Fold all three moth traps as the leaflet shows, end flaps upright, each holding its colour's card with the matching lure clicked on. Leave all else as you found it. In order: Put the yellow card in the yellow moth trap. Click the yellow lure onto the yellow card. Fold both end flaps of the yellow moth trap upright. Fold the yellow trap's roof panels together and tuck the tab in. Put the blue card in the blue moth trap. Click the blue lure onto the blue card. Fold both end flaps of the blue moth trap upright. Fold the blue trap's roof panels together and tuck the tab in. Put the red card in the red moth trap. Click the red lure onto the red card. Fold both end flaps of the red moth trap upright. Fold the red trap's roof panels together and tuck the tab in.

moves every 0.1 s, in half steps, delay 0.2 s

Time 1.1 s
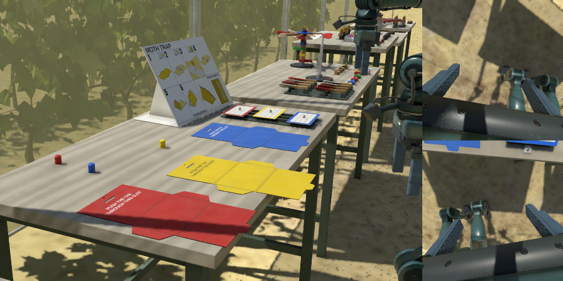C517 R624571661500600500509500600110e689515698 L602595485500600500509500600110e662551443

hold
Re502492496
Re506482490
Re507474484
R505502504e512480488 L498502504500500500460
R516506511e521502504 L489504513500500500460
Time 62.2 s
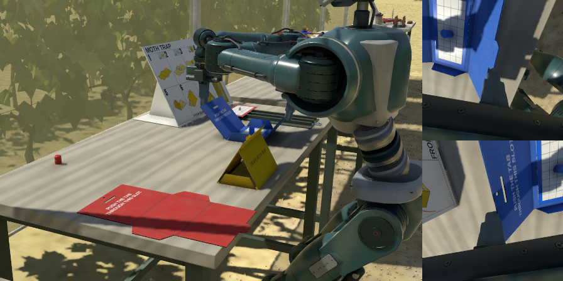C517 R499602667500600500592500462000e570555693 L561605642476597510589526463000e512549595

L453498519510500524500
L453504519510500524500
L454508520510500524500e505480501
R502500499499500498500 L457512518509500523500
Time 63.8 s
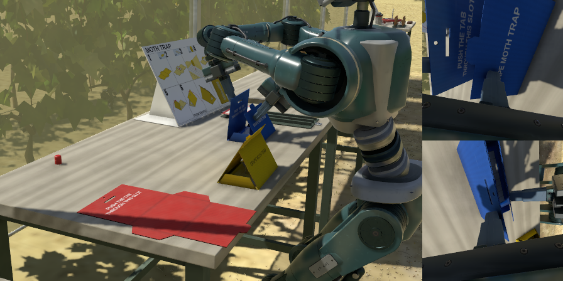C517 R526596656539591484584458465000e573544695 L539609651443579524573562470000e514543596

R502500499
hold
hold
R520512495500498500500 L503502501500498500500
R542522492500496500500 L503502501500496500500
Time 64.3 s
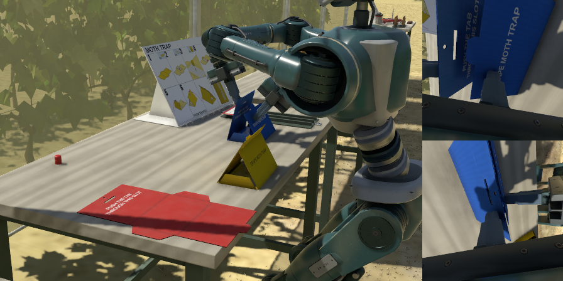C517 R527597655539591484584458465000e574545696 L539609651443579523573562470000e514543596

R530518496 L499506503
R505508501 L495510503
R494506501 L490514503
R492508502 L490512503
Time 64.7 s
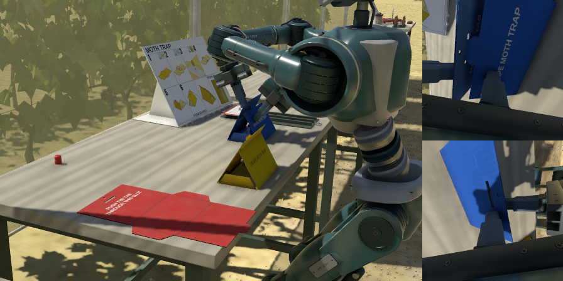C517 R532599654539591485585458467000e577546699 L540610651442578523573562471000e514544596

R491522505 L496510500
R491536505 L502510499
R495546503 L508514498
R497544502 L511518496
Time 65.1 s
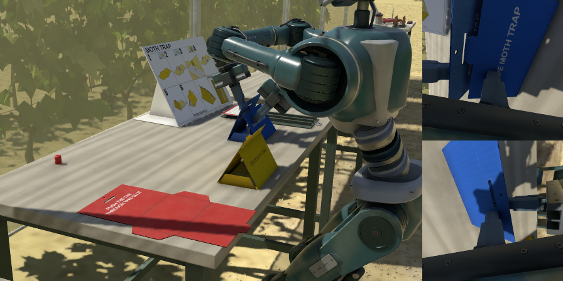C517 R531602655539591484585458467000e576548698 L539611651442578523573562471000e514544597

R497538502 L515528494
R497528502500500500500 L518534494
R501522502 L521540492
R504514500 L519536493
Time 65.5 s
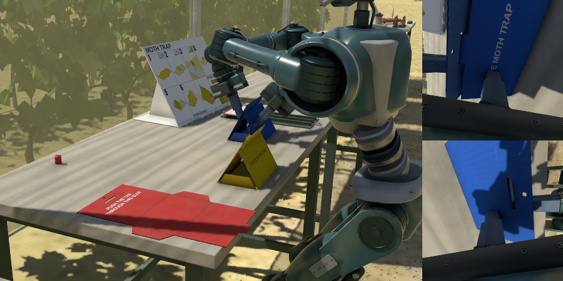C517 R530609655539591484584458467000e575552697 L542614650442578523573562471000e516547599

R504512500 L513524495
L503508498
hold
hold
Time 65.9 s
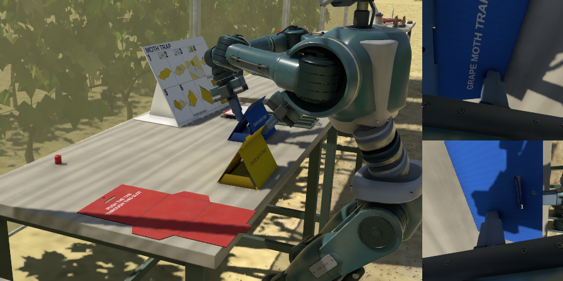C517 R530611655539591484584458467000e575552698 L546620649442578523573562471000e518550600

hold
hold
L498500501
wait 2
R497504502
R491498505 L498498501
R487494505 L506488499
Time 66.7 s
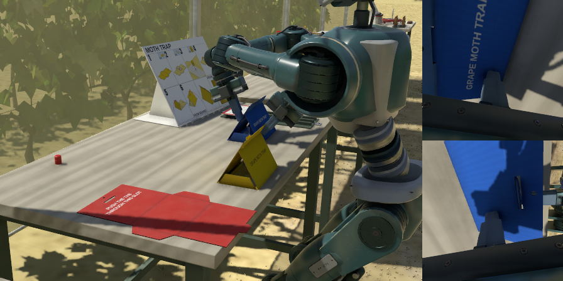C517 R529611655539591484584457467000e575552697 L546620649442579522573562471000e518550600

R485484506501498502500 L514472496
R487476505499492503500 L518448494503494498500
R485468506499488503529 L516426493507488496500
R485464506499486505500 L507410491511484496500e496452489
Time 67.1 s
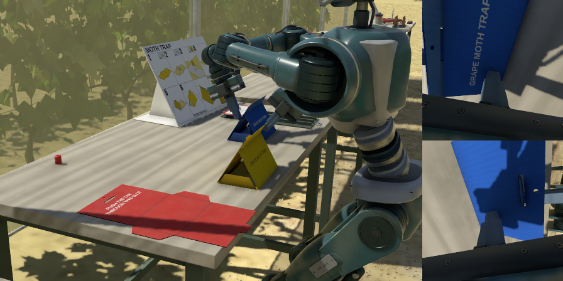C517 R527608656539591485585458469000e574551696 L548613648443579522574562473000e518547600

R488462507499482505500 L494402490515478494540e494422478
R491462512497478507500 L468410482516476493540e484404458
R493462516495474508500 L441424472516474493540e463424438
R494466522496472509500e508468502 L423446464516476493533e447462427
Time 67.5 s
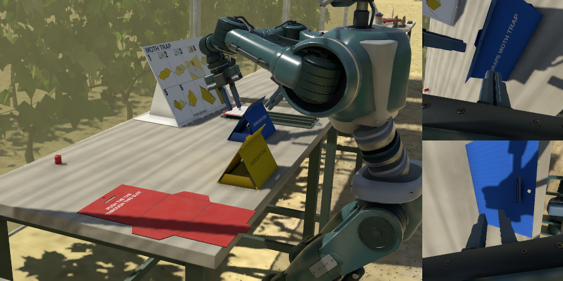C517 R524600658537592489590461482029e573547695 L546593646443579522580560491011e516532595

R497472530496470509500e511462503 L411464460516476493500e438486418
R502488538498470508500e518476510 L406482458515476494500e436500412
R504502546497472507500 L403494458515476494500e442508411
R505508551495472508500 L401500459515478494500e449512407
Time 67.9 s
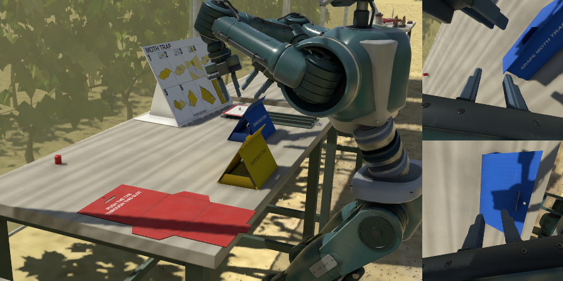C517 R524594664533594494594467503029e576541696 L528585637444580522583555513044e503527577

R506510553495472508500 L403500458515478494500
R507512551498472508500 L403500455515476494500
R507512551498472508500 L402500456515476494500
R507514554498472508500 L402500456515478494500
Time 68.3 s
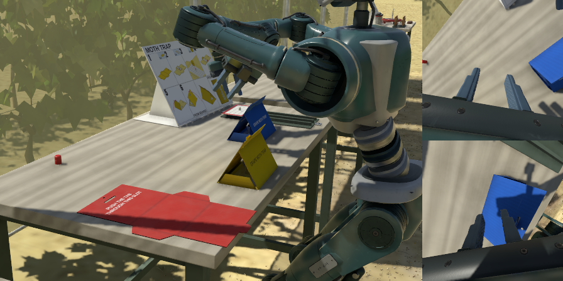C517 R525596676528596498593473524029e581542701 L507584628445580521582547533044e493531557

R507514554495472508500 L402500456516478495500
R507512554495474508500 L403500458516476495500
R507512554498474508500 L403500458515476494500
R506514553498472508500 L402500456515478494500
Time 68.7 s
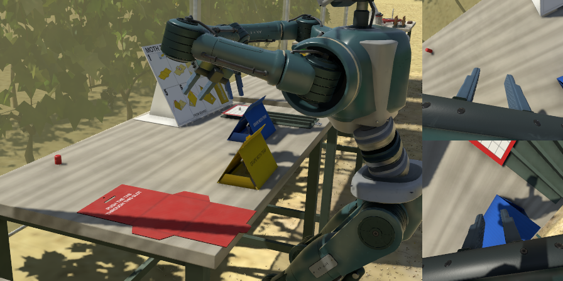C517 R526599687522597500588480543029e587544705 L485585619445581521576539552044e489536537

R506514553498472508500 L402500456515478494500
R507514554497472507500 L402500456515476494500
R506514553495472508500 L402498456516476495500
R506512553496474509500 L404500457516478495500
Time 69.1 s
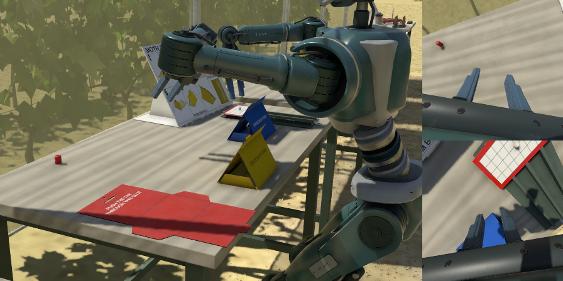C517 R527602699516599503578486561029e593546708 L464585609446581521568528568044e490542523

R506512553498474508500 L404500457515478494500
R506512553498472508500 L402500456516478493500e506508475
R506514550496472509500 L402500456518478494500e504504484
R506512550497474507500 L404500457516476495500
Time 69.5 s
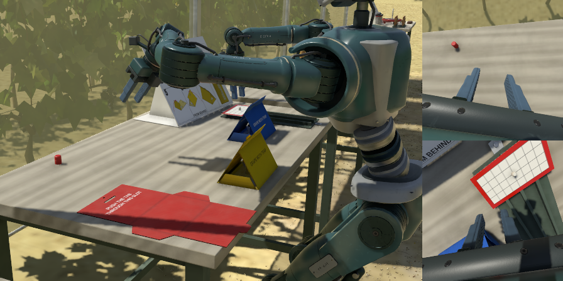C517 R528605710510600502564492576029e599548710 L443585600447582521556516581044e491545516

R505510548497476507500 L406506458515476494500
R506512545497476507500 L408522459515480494500
R507512543498476508500 L411538460511482496500
R503508533499482505500 L423560464508490498500
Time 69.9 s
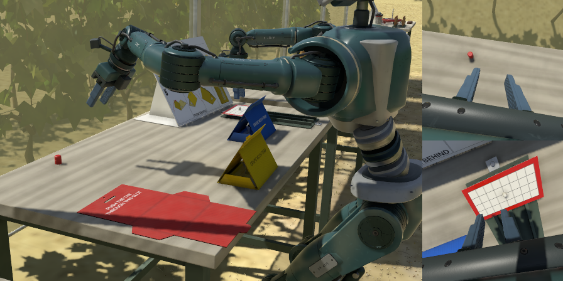C517 R530607721504600501549497587029e603550711 L422587591447582522542503591044e491548516

R503504524499488503500 L435574473
R500504516499492503500 L445584477
R502504515499494503500 L454582481498500501500e495530524
L467564487e494520525
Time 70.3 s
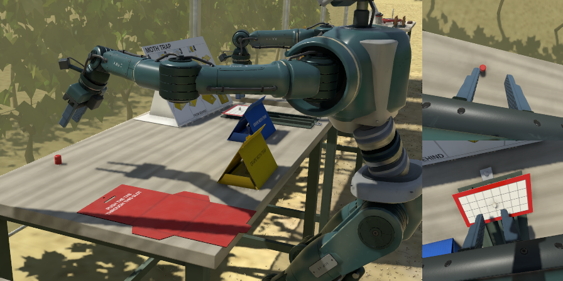C517 R530609726500600500539500592029e604551712 L407602584447582522538499592044e489555520

R501500502500498500500 L479540492
L491520496
hold
hold
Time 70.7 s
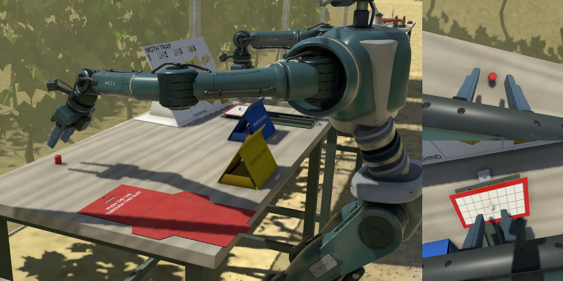C517 R531609727500600500538500593029e605551712 L401612582447582522538500592044e489558523

hold
hold
hold
R499514498 L496514505
R499528498 L491530508
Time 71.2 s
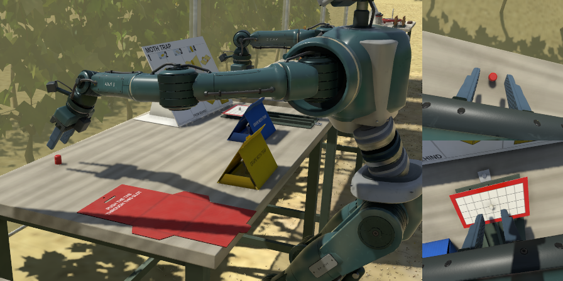C517 R531609727500600500538500593029e605551712 L402611582447582522538500592044e489558523

R499538498 L492544510
R500540500 L492544507
R500536500 L496540505
R500528500 L498532501
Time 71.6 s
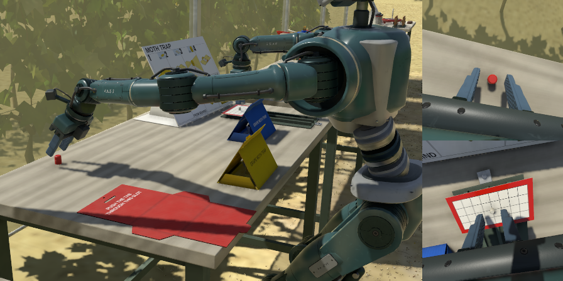C517 R530616727500600500538500593029e604554712 L400619583447582522538500592044e488562528

R500516500 L500518500
hold
hold
R500500500500500500471 L500500500500500500460
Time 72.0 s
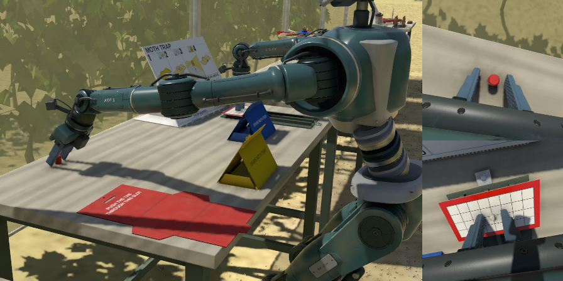C517 R530620727500600500538500593029e604556712 L400624584447582522538500592044e488565529

L500500500500500500460
L500500500500500500460
L502500499500500500466
hold
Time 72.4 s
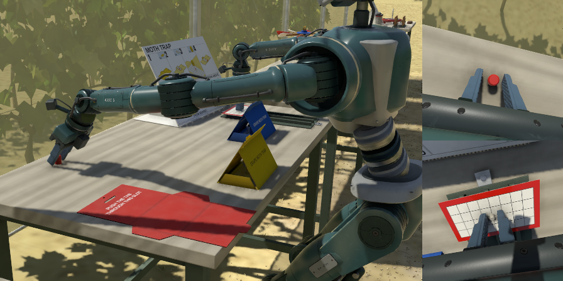C517 R530620727500600500538500593009e604556712 L400624584447582522538500592026e488565529

hold
hold
hold
R500484500 L498482501
R499466498 L502462503
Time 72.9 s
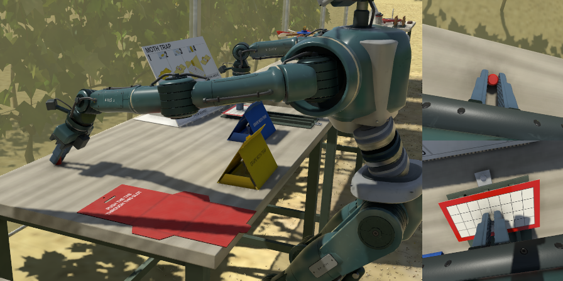C517 R530620727500600500538500593008e604556712 L400624584447582522538500592017e488564528

R498440489500504500500 L519442517500506500500
R497422476500508500500 L540436532500512500500e503468473
R492418456500516500500 L561446552500520500500e504468472
R490426436500524500500 L577468566500524500500e504480479
